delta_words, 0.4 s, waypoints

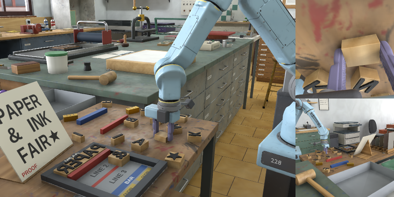R 65 371 794, 1 100 0, -81 1 59, 41. Base. Camera 388, 0 30 95, 100 0 0

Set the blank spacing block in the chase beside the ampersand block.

R left 7 up 33 near 9 tipaway 0 close 6 B500500500
